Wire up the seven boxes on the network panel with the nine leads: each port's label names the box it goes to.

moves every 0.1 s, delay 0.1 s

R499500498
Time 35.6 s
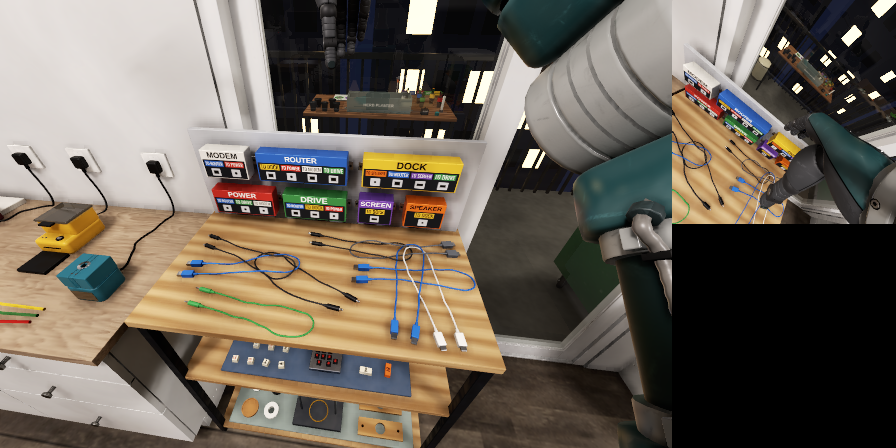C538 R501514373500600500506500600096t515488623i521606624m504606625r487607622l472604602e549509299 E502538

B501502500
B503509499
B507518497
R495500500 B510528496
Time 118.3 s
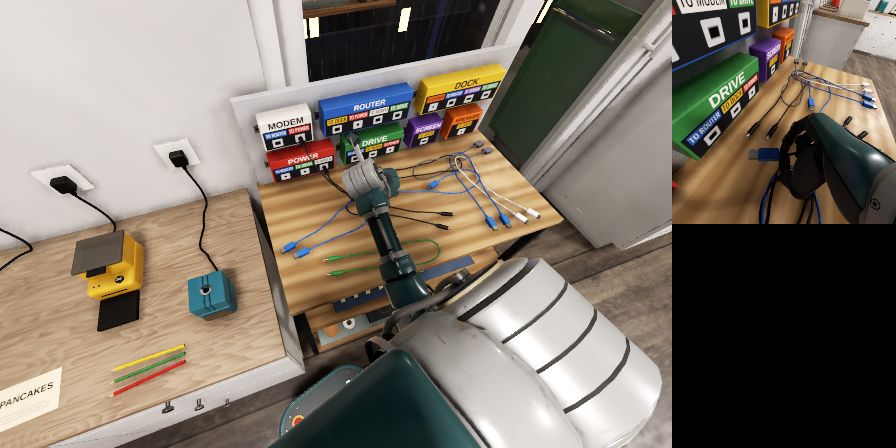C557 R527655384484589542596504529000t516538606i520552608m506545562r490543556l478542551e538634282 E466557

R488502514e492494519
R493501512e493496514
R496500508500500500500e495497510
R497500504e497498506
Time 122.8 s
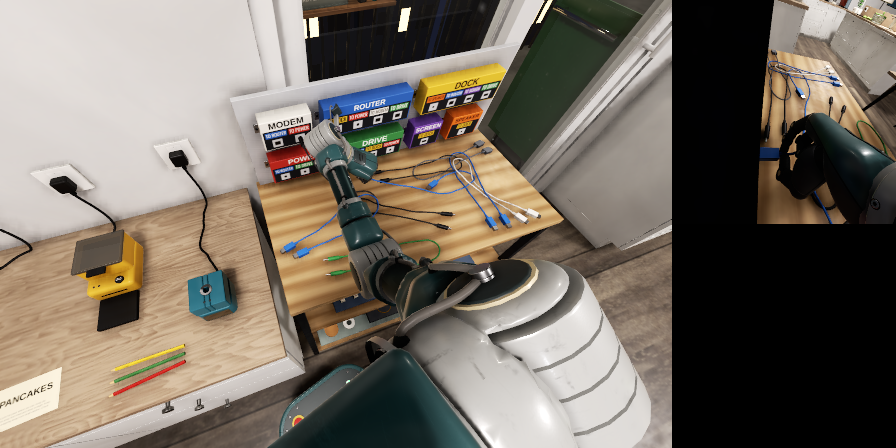C557 R521654397501594535599503489000t515538606i519552608m506545562r490543556l478542551e520623304 E466557

Rt505516491i503485489
R499499501501497500500
R499498503502491500500
R500498504503488500500
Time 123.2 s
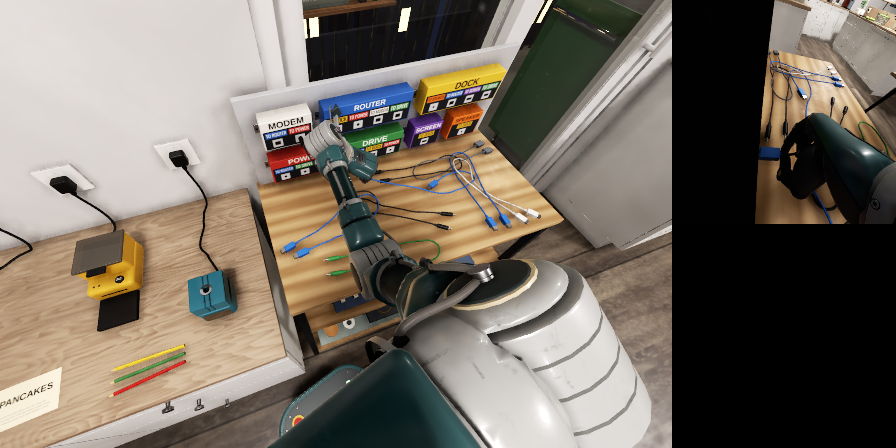C557 R521654397499593536600503495000t515538606i519552608m506545562r490543556l478542551e521624303 E466557

R499498505503487501500
R498499505503489501500
R496498506503493500500
R495498507503497500500
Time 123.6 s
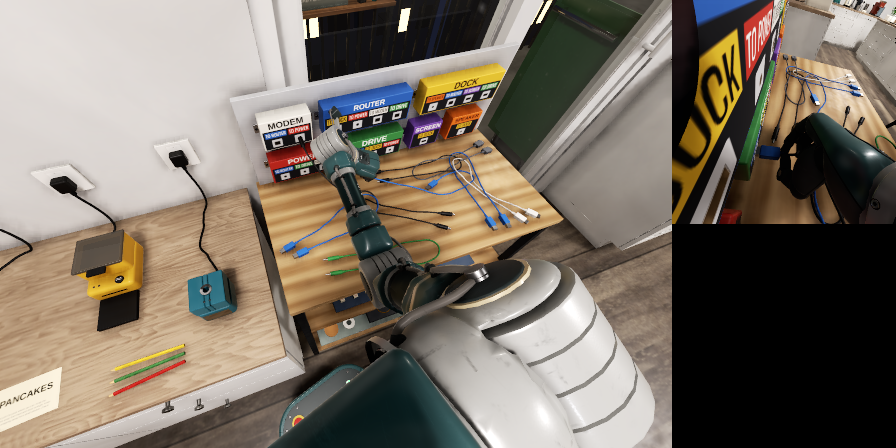C557 R520654399493592538599503510000t515539606i519553608m506545562r490543556l478542551e525626301 E466557

R495498509503498500500e503497505
R494498510503498501500
R494499510503498501500
R494498510
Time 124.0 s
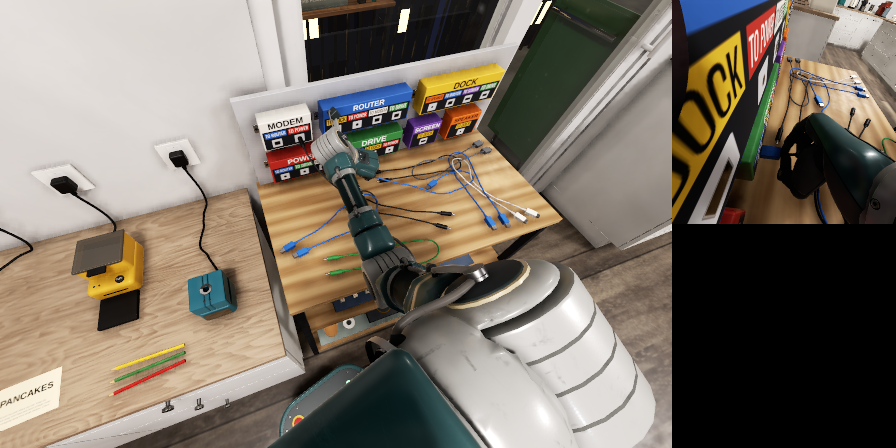C557 R520654401492591541599503511000t514539606i519553608m506545562r490543556l478542551e526626301 E466557

R494498510502498500500
hold
hold
R495498506t505514492i503485490
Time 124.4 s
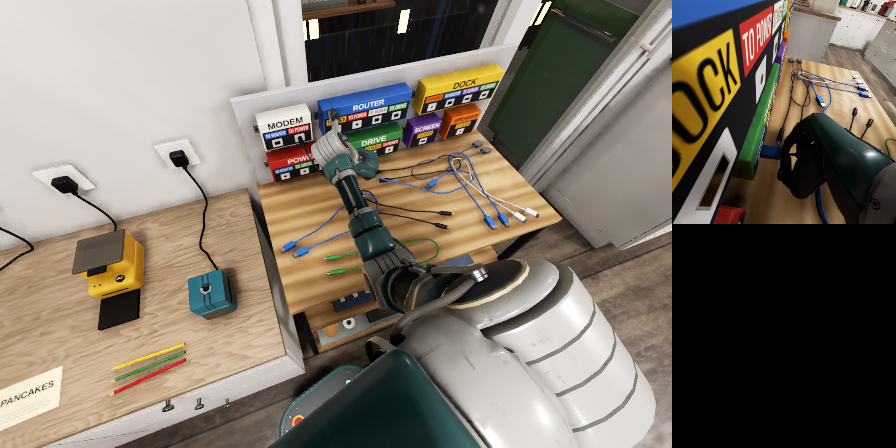C556 R520654402492590542599503512000t514539605i519553608m506545562r490543556l478542551e526627302 E466557

R497498503t505513493i503485491
R498498499t505512494i503486492
R498498497
R498498497t505511494i503487493
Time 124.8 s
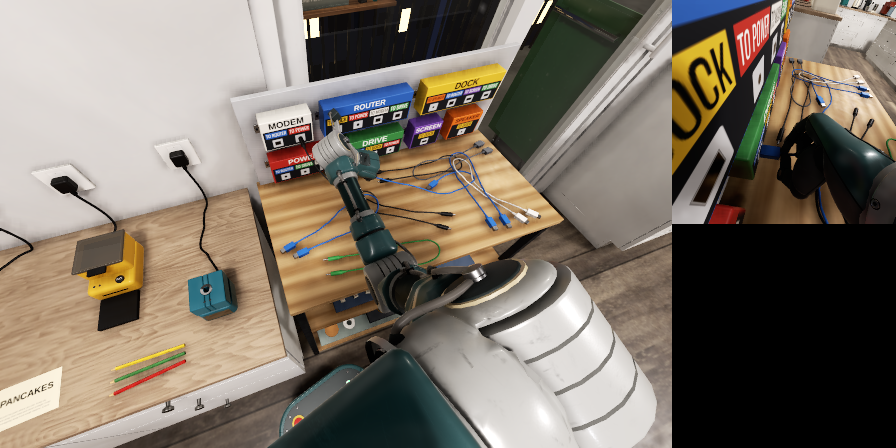C557 R520654399491590543599503513000t514539606i519553608m506545562r490543556l478542551e527628298 E466557

R498499497
R499499498t504511494
Ri503488492
hold
Rt503508496i502491495
Rt503505498i501494497
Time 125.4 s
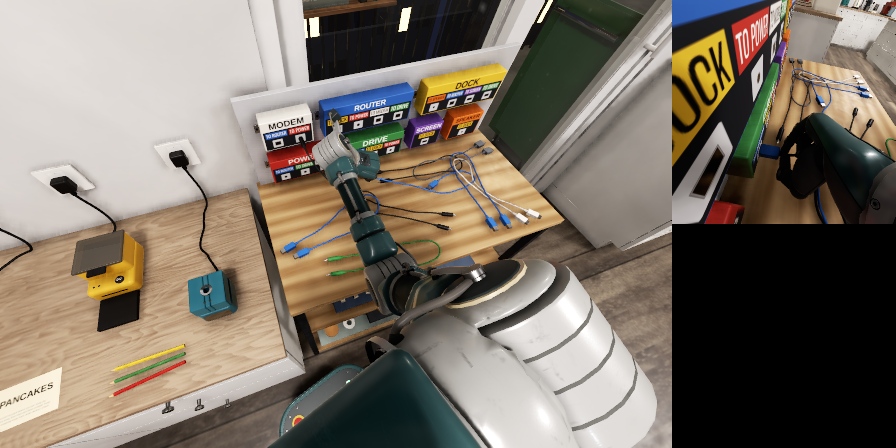C557 R520654399491590543599503513000t515538606i519553609m506545562r490543556l478542551e527628298 E466557

hold
hold
R500499497
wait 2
Rt502506497i501493496
Rt502503497i501498497m500500502r500499502l500499501
Rt501497499i499506498m500498507r500498506l501498505
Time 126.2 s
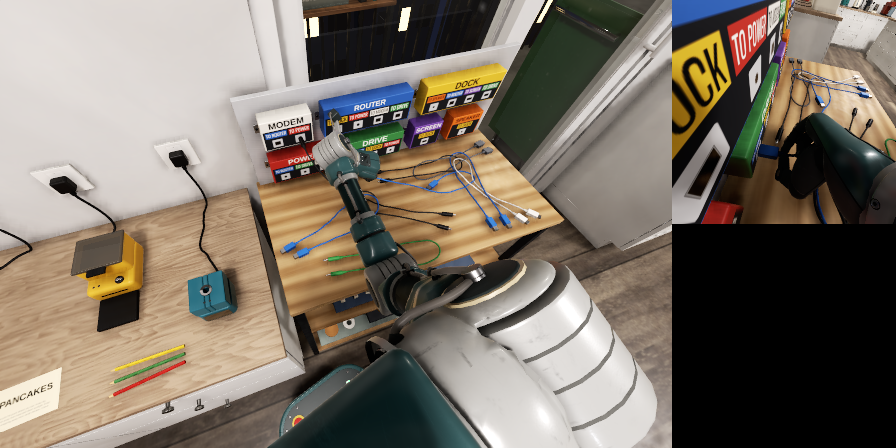C557 R520653399491590543599503513000t516537607i519553609m506545563r490543556l478541551e527628297 E466557

Rt501493500i499511499m500499507r500499506
Rt501492501i499511500m500499508r500499504l500499503
Ri499506501r500500502l500500502
Rt500498500m500499503r500500502
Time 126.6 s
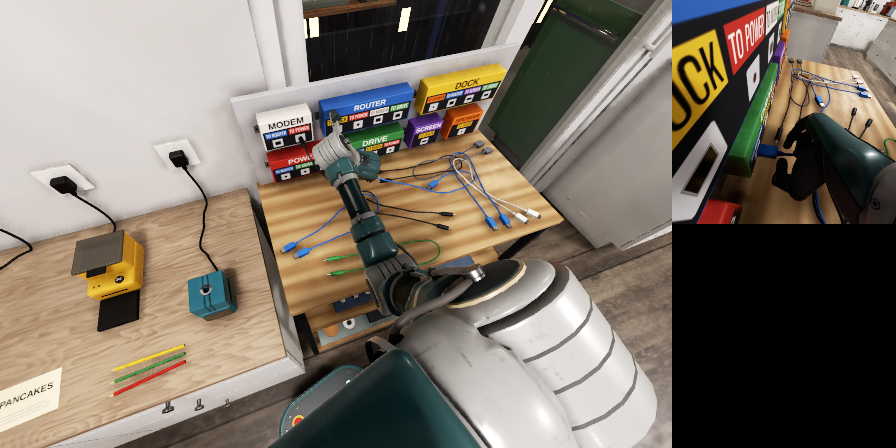C557 R520653398491590543599503513010t518529607i518565608m506543572r490541562l478539556e527628297 E466557

Rm500500502l500500502
Rr500500502
Rl500500502
Rr500499501
R500498499r500499501
R500496499
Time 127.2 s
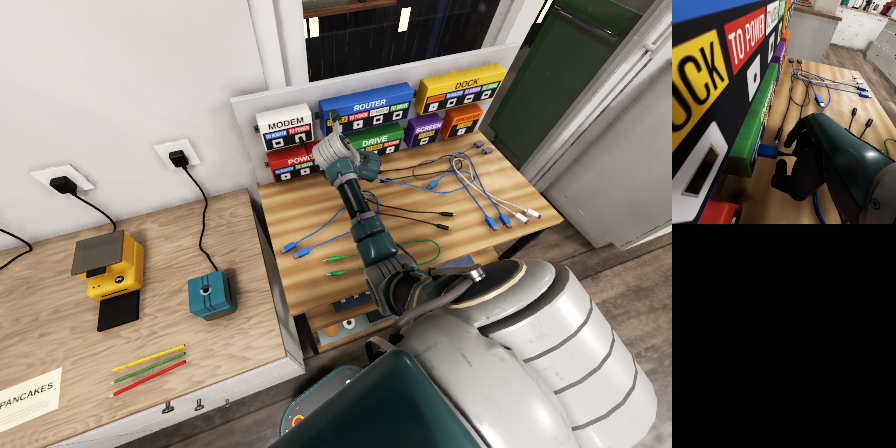C557 R520653399491590543599503513010t518529607i517565608m506543574r490541565l478539559e527628297 E466557

R501492497
R502487494
R505482485
R509480476
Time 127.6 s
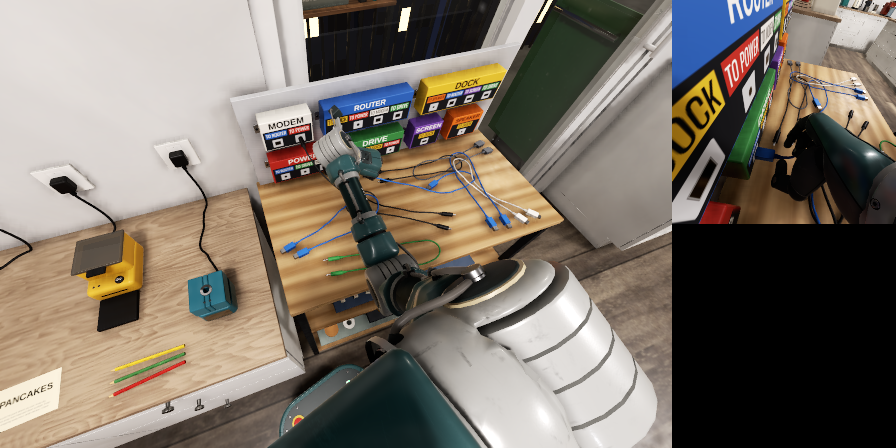C557 R521649397491590543599503513010t518529607i517565608m506543574r490541566l478539559e528628297 E466557

R511485470
R510490470e514508481
R508495476
R506497484
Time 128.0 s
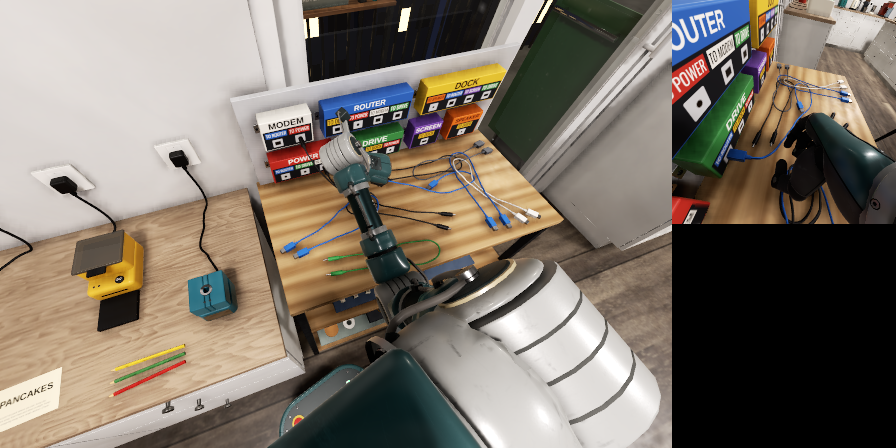C557 R526644384491590543599503513010t517529607i517565608m506543574r490541566l478539559e533632288 E466557

R503499491
hold
hold
hold
hold
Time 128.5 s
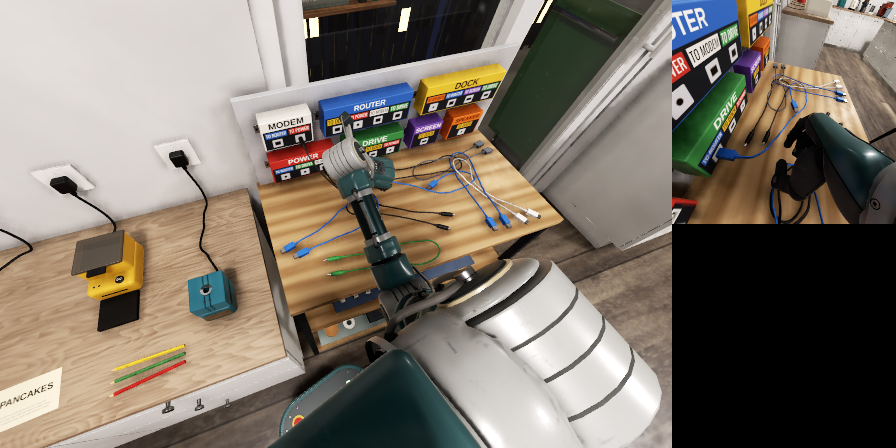C557 R526644382491590543599503513010t517529607i517565608m506543574r490541566l478539559e534633286 E466557

hold
R499498500
hold
hold
hold
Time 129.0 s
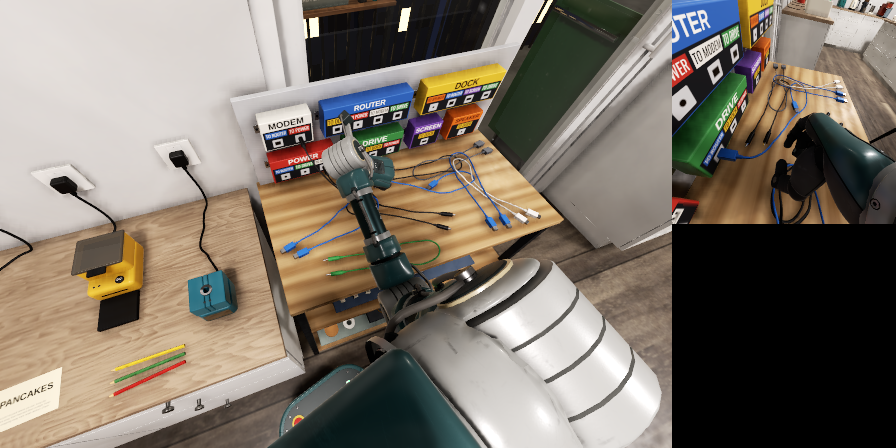C557 R526643383491590543599503513010t517529607i517565608m506543574r490541566l478539559e534633287 E466557

B500497497
B499489488
B498478476
B497467464
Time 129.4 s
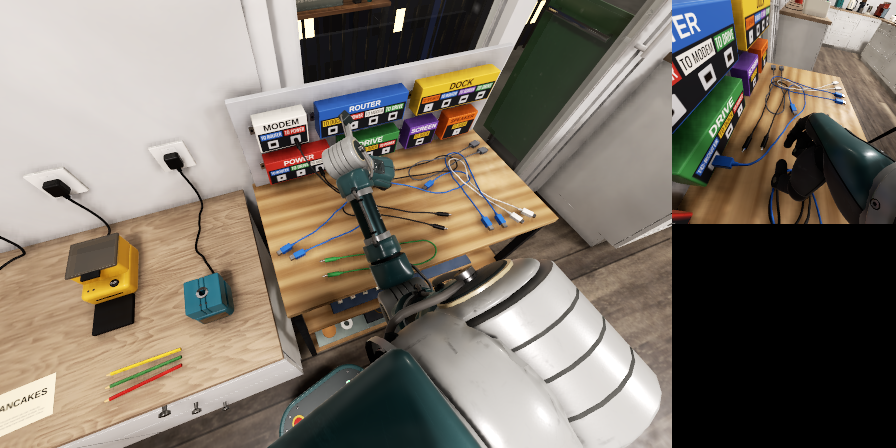C557 R527643383492590543599503513010t517529607i517565608m506543574r490541566l478539559e535633288 E466557

B496460456
B496456452
B496457453
B496461457
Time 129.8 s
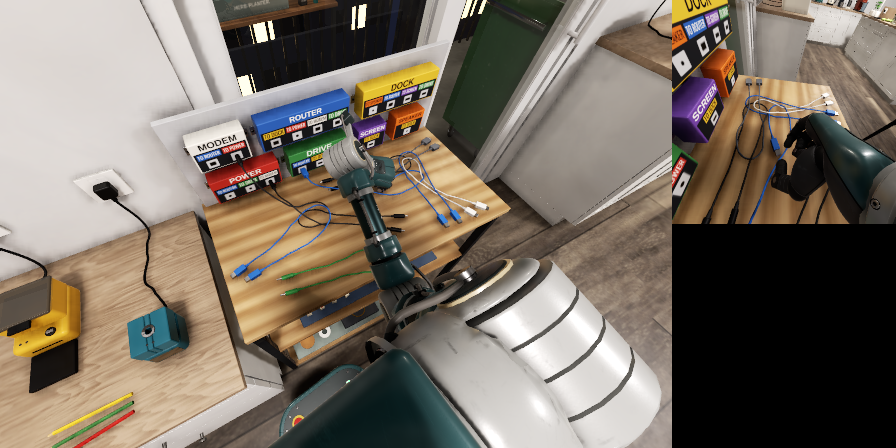C557 R527644382491590543599503513010t517529607i517565608m506543574r490541566l478539559e534632286 E466557

B497469465
B498479475
B499490488
hold
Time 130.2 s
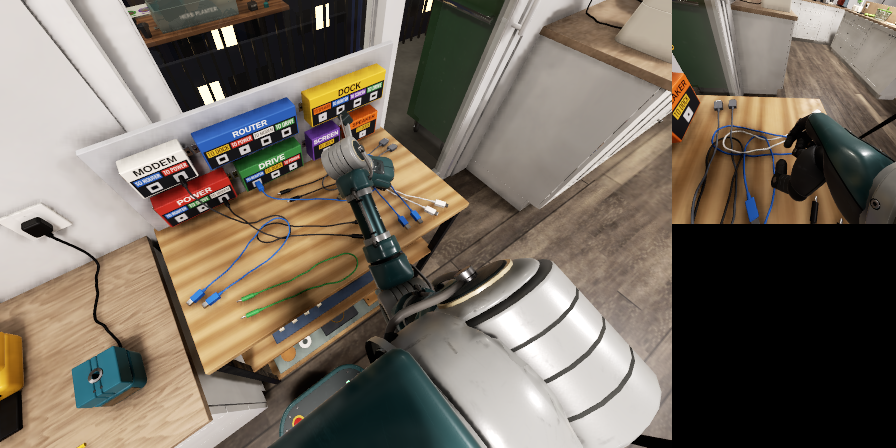C557 R525643382491590543599504513010t517529607i517565608m506543574r490541566l478539559e532633286 E466557

hold
R500500499
hold
hold
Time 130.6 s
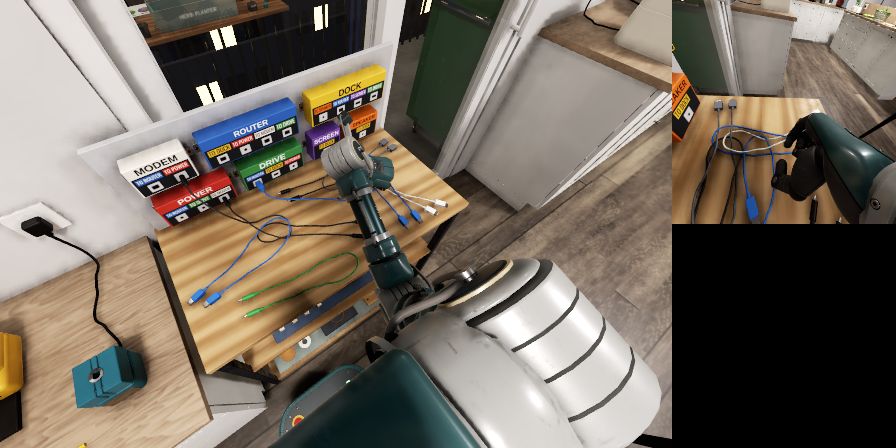C557 R526643383491590543599503513010t517529607i517565608m506543574r490541566l478539559e534633287 E466557

hold
hold
hold
R494502501500498500500t500497500i500503500
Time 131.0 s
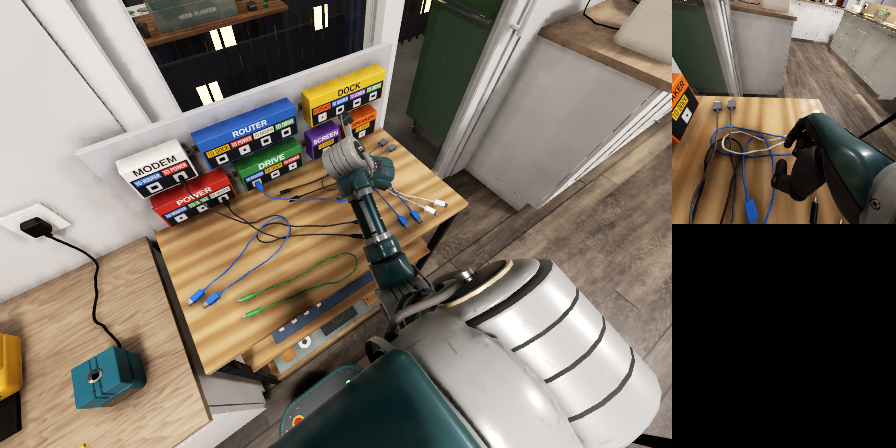C557 R526643383491590543599503513010t517529607i517565608m506543574r490541566l478539559e534633287 E466557

R489504504500496500500
R490504504500491500500
R494503502500486500500
R497502501500483500500
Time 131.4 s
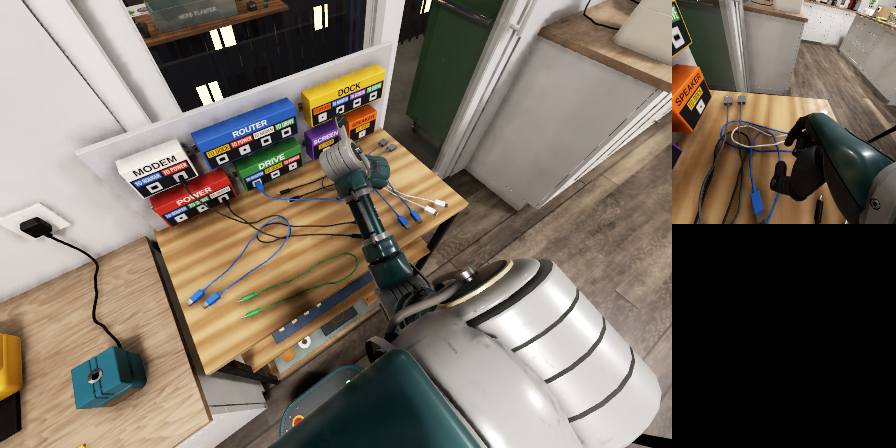C557 R523645384487590541597503523014t518526607i517568608m506543574r490541566l478539559e534632287 E466557

R497501501500482500500
R497501501499482500500
R497501502500482500500e523498499
R497502502500481500500
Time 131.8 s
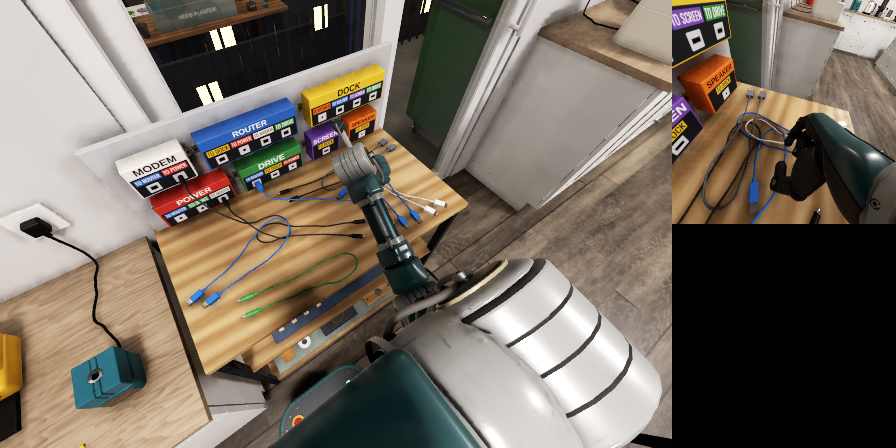C557 R521646385477591535588503548015t518526607i517568608m506543574r490541566l478539559e541633285 E466557

R497502501500481499500
R497501501500482500500
R497501501500482500500
R496501502500482500500
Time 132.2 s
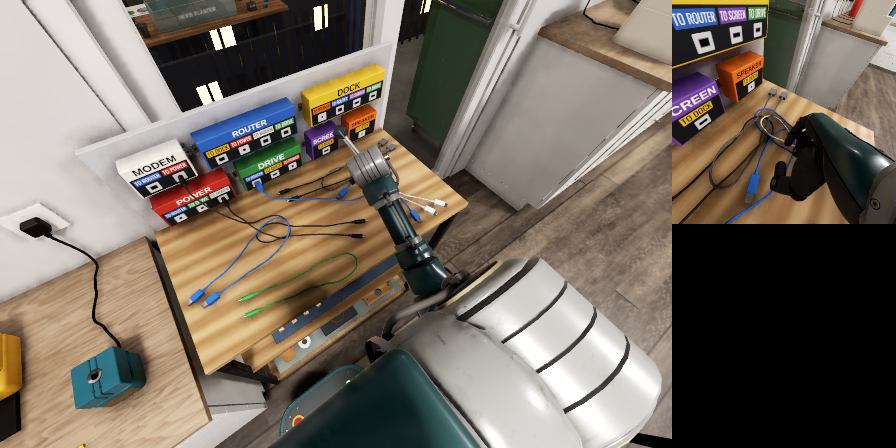C557 R519647386469591527571503570015t518526607i517568608m506543574r490541566l478539559e550631284 E466557

R496502502500481500500
R497502502500481500500
R497502501500482499500e523489505
R497502501501482499500
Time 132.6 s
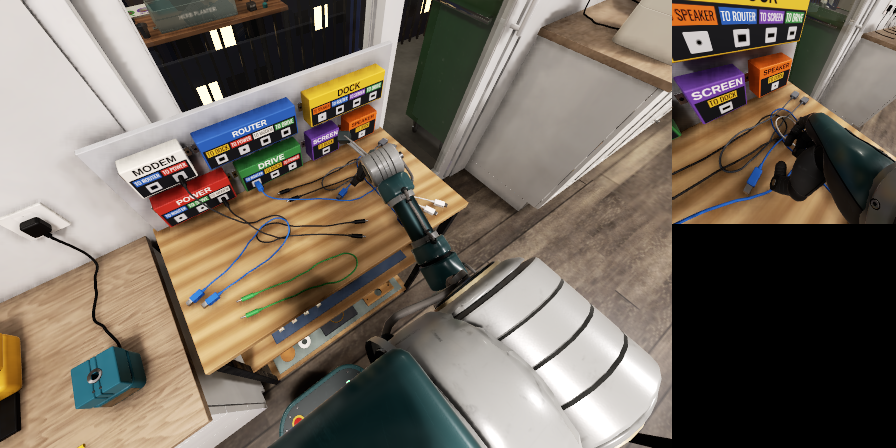C557 R518649387463591517548503587015t518526607i517568608m506543574r490541566l478539559e559628285 E466557

R496502502501482500500
R496503502500482500500
R496502501500481500500
R497502501500481500500
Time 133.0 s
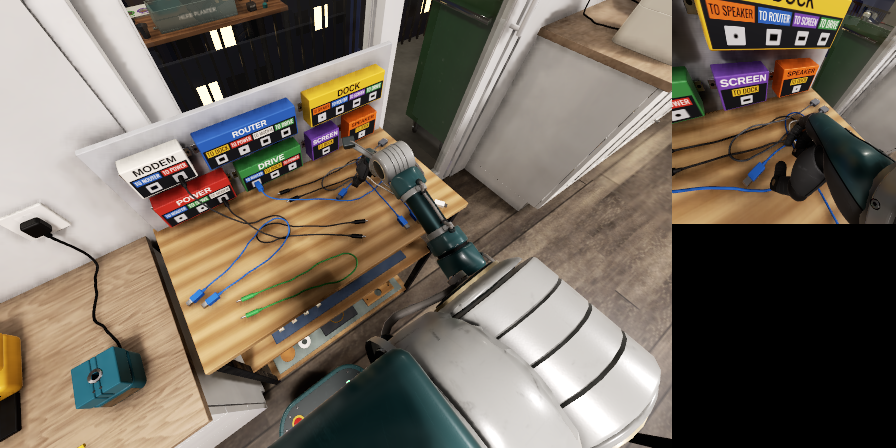C557 R515650388461592505519502598015t518526607i517568608m506543574r490541566l478539559e569622289 E466557

R497502501501482500500
R496502502501482500500
R496502501501482499500
R497502502501482499500
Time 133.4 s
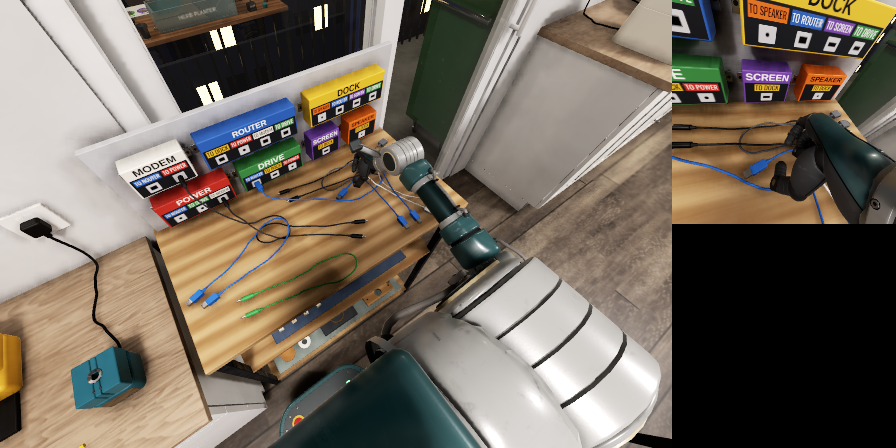C557 R514652389462592495491502600015t518526607i517568608m506543574r490541566l478539559e574617294 E466557

R496502501500481500500
R496502501500481500500
R496503501501482500500
R496503501501482500500
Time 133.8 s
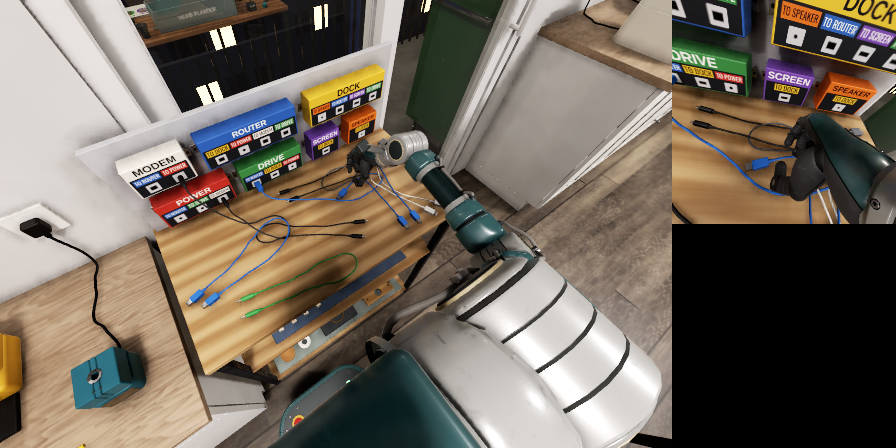C557 R513654389465593485464502593015t518526607i517568608m506543574r490541566l478539559e575612300 E466557

R497503501501481500500
R497503500501481500500
R497503500501482500500
R497503500501482500500
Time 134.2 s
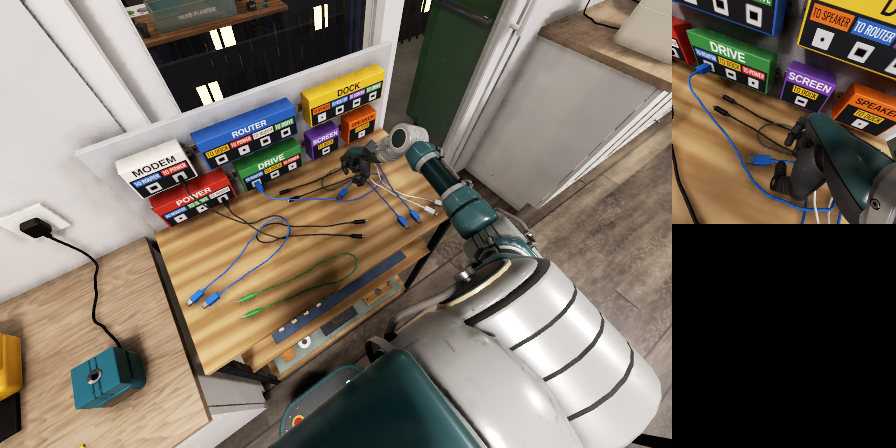C557 R512655390471593477440501580015t518526607i517568608m506543574r490541566l478539559e571610306 E466557

R496504500502483500500
R497503500502485500500
R498503499501488500500
R498505499500491500500
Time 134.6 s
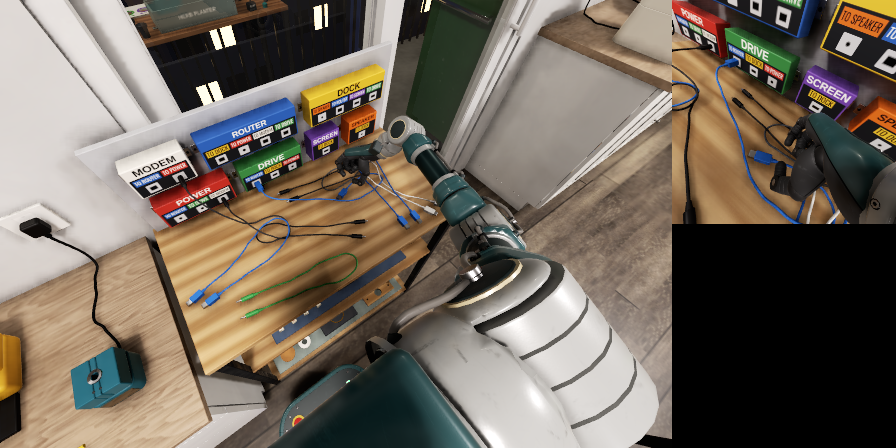C557 R511657390476593472423500564015t518526607i517568608m506543574r490541566l478539559e566608312 E466557

R498507499500494499500
R499507499
R499506499
R500503499
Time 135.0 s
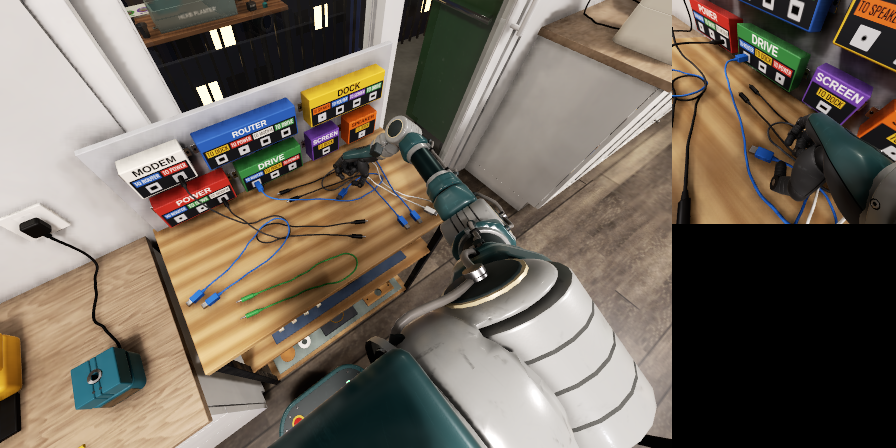C557 R511660390479593471420500560015t518526607i517568608m506543574r490541566l478539559e563608313 E466557

hold
R500499498
hold
hold
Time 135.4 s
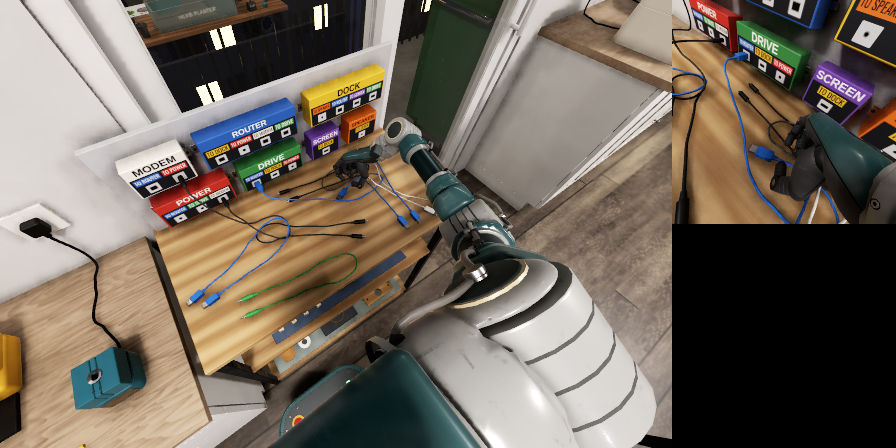C557 R511661390479593471420500560015t518526607i517568608m506543574r490541566l478539559e563608313 E466557

R500499499
hold
R498500497
R496500495
R496500494501500500500
R496500494
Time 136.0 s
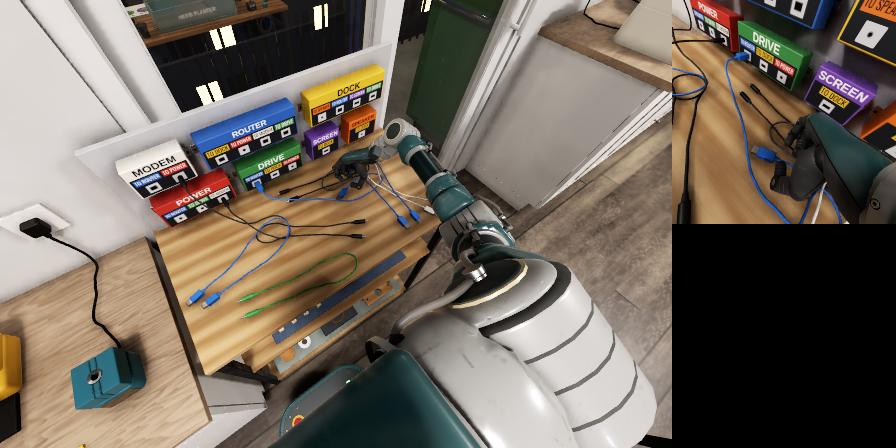C557 R510661390479593471420500560015t518526607i517568608m506543574r490541566l478539559e563609313 E466557

R497501494
R497501495
R496501495
R496502495501500500500
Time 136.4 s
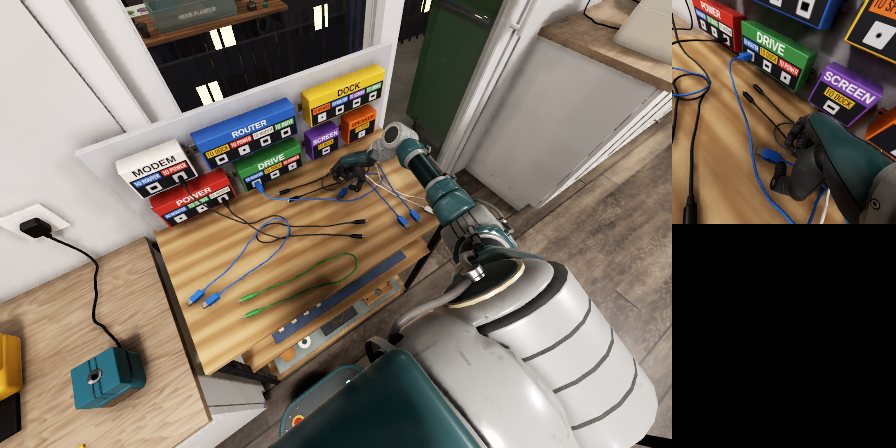C557 R508662388479594472420500560015t518526607i517568608m506543574r490541566l478539559e564610311 E466557

R497502495
R497503495
R497503496
R498504496
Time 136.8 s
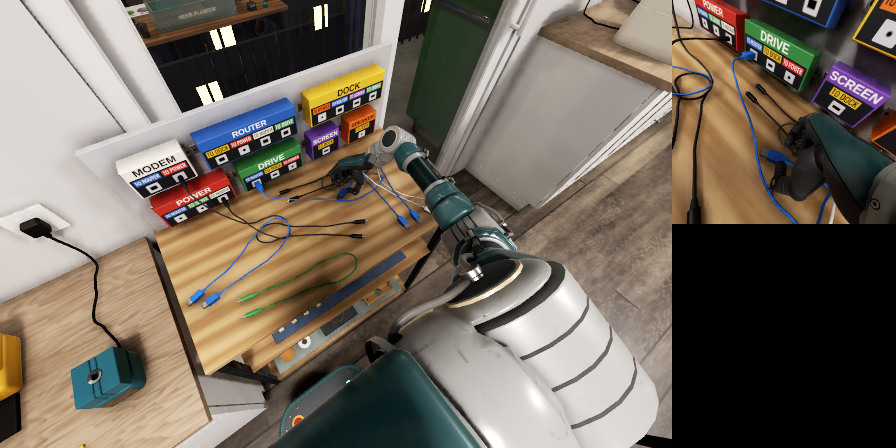C557 R507664386479594472420500560015t518526607i517568608m506543574r490541566l478539559e564611310 E466557

R499504497
R499505498
R499504498501500499500
R499503498
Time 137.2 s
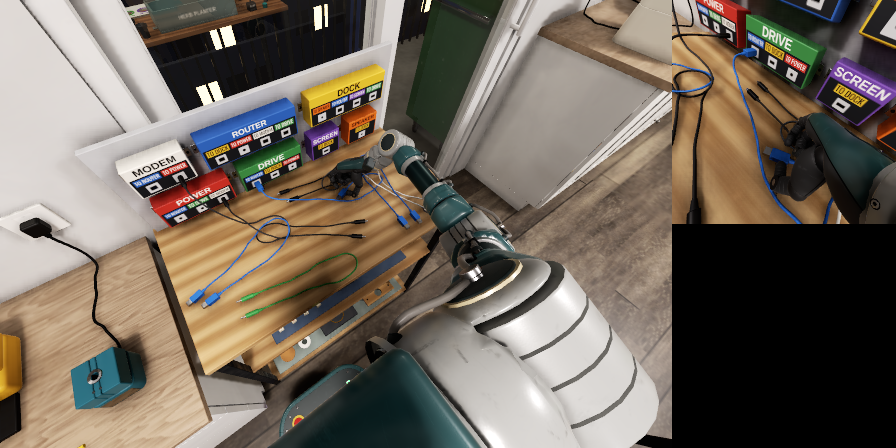C557 R506666386479594473420500560015t518526607i517568608m506543574r490541566l478539559e563612309 E466557

R500503498
R500503499
R500502499
R500499498
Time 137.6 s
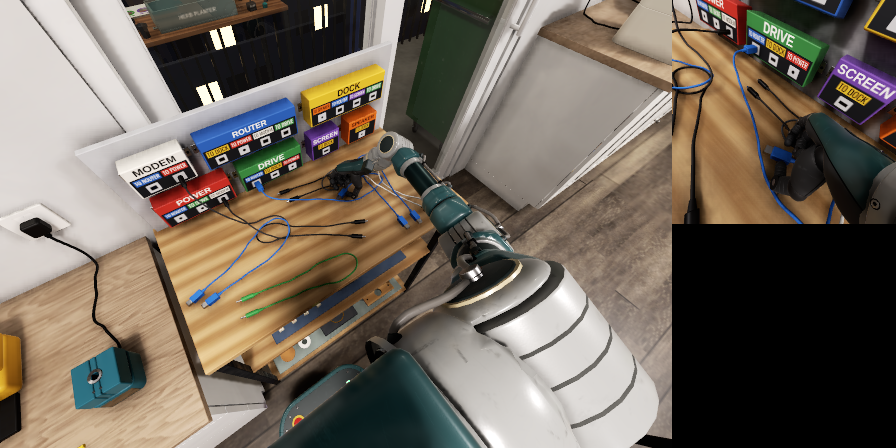C557 R506667386479594473420499560014t518526607i518567608m506543574r490541566l478539559e563612310 E466557

Ri499500500
hold
hold
R500499499
hold
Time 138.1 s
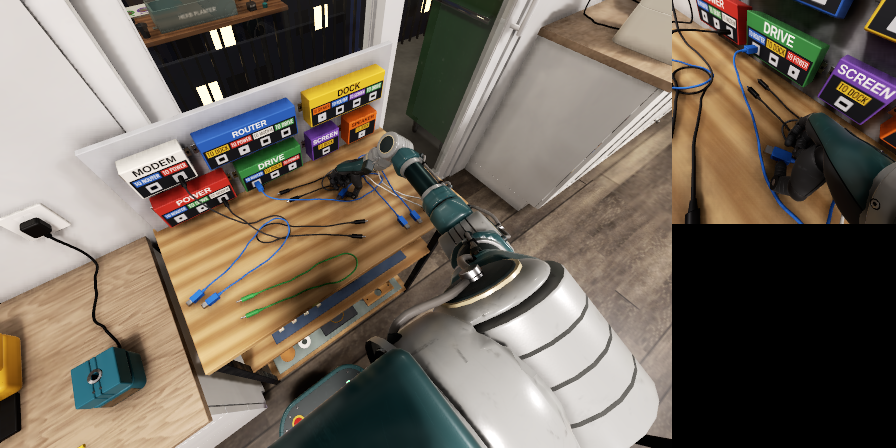C557 R506667386480594473420500560014t518526607i517568608m506543574r490541566l478539559e563612309 E466557

Rt500504500i500496500
Rt500505500i501495500
Ri501495500
Ri501495500
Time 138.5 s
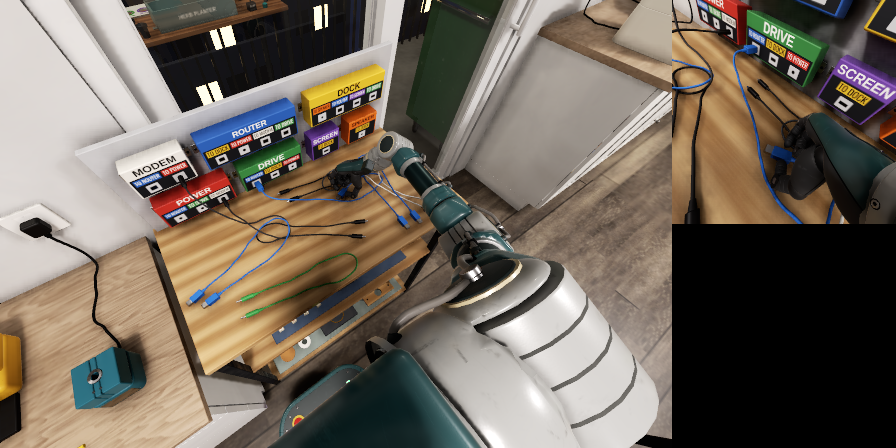C557 R506667386480594473420500560009t518530607i518564608m506543574r490541566l478539559e563612309 E466557

Rt500501500i500495500
Rt500502500i500495500
Rt500499499i500499499
R500500499t500503497i501496497m500500499r500500499l501500499
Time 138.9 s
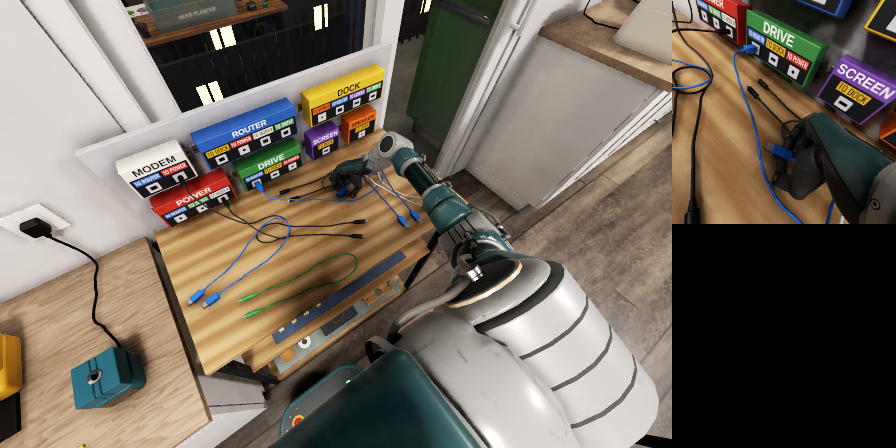C557 R506667386480594473420500560005t518531607i518560609m506543574r490541566l478539559e563612309 E466557

R500501499t501508496i502492495m500500497r500500497l501500497
R499501498t501510496i502491495
R499501498t501510496i502489495m500500497r500500497l501500497
Rm500500497r500500497
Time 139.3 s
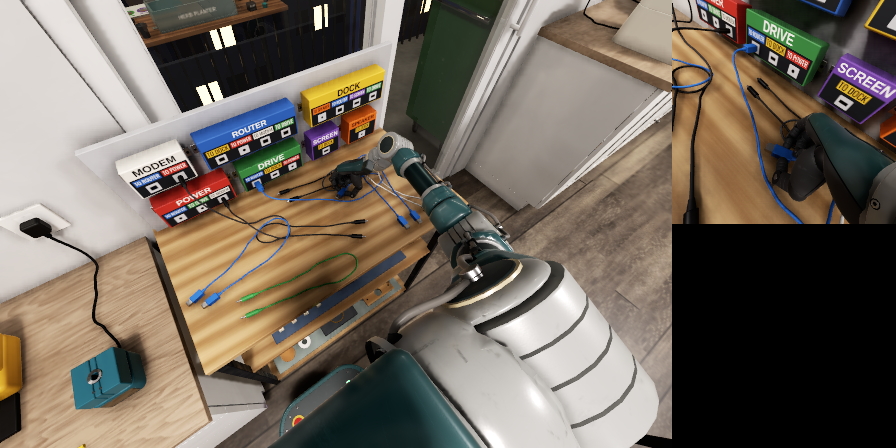C557 R506667386479594473420500560004t518532606i519559607m506543571r490540563l479539556e563612309 E466557

Rm500500497l500500498
R499502498t500511495i501488494m500500497r500500497l500500498
hold
R500502498t501511495m500500497r500501497l500501498
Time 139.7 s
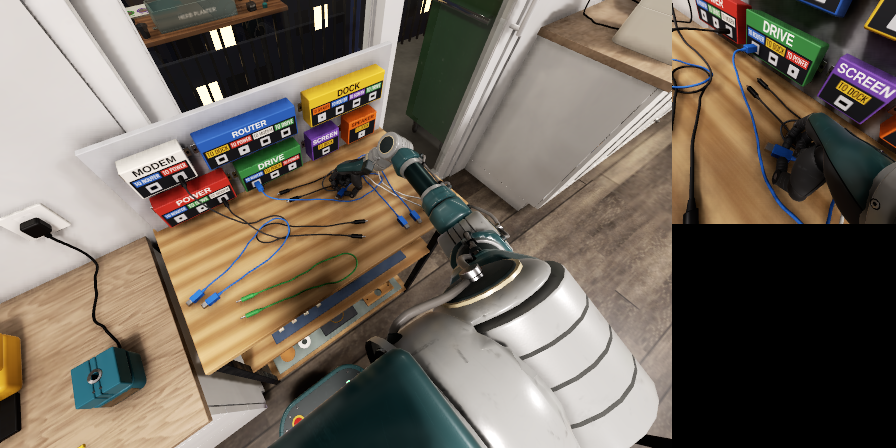C557 R506667386479594473420499560004t518533606i518559608m506543567r491540559l479540554e562612310 E466557

hold
Rm500500497l500501498
Rm500501498r499501499l500501499
hold
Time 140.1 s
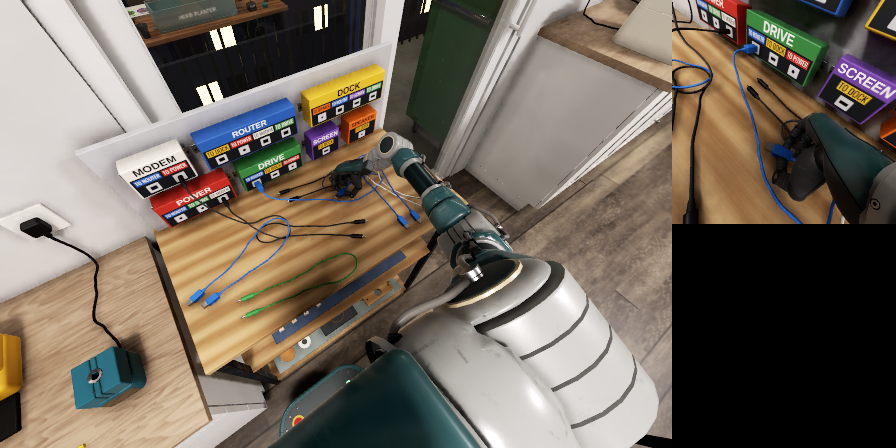C557 R506667386479594473420499560004t518532606i518559608m506544564r490542557l478541551e563612310 E466557

hold
R502493496m500501499r500501499
R506484494500499500500
R510479491500494501500
R513480487500488501500
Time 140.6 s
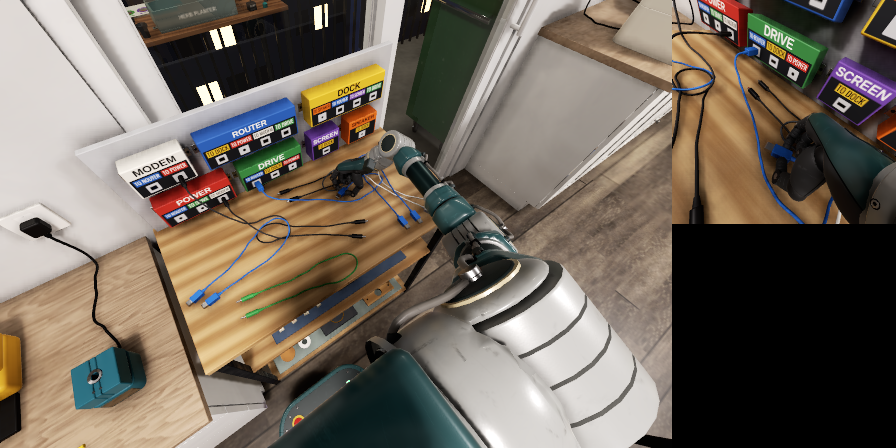C557 R508664385480594473420500560005t518532607i518559608m506545563r490542556l478541551e565611309 E466557

R513484487500484500500
R513488488500483500500
R512491488500482500500
R512492487500481500500
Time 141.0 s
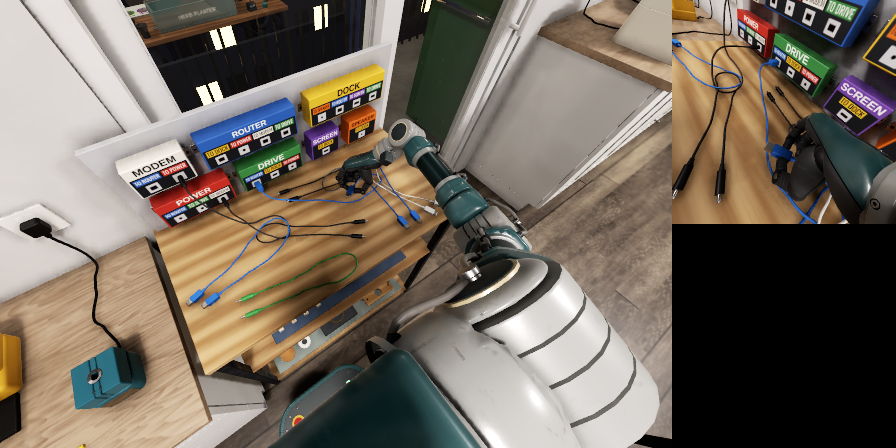C557 R514657379486594469408499538005t518532607i518559608m506545563r490543556l478541551e569607311 E466557

R513493487500481500500
R514494487499482501500
R513496486499482500500
R513497486500482500500
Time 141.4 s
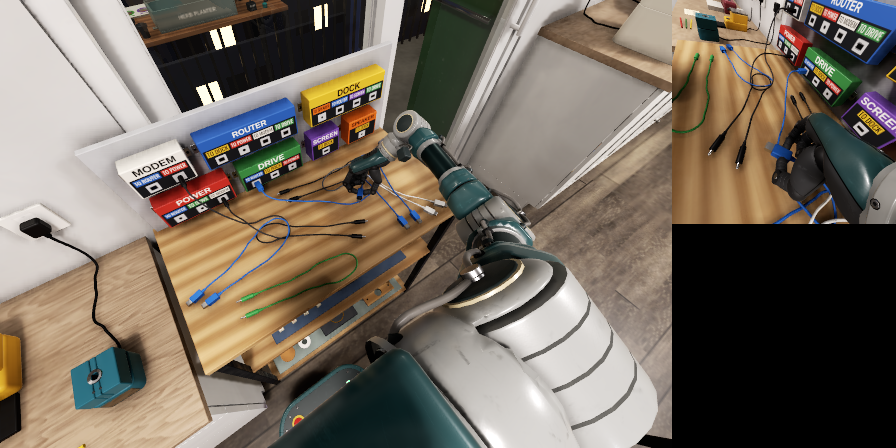C557 R519655375494594466401499514005t518532607i518559608m506545563r490543556l478541551e569605313 E466557

R514498486500482500500
R514501486500482500500
R512504486500482500500
R511507487500482500500
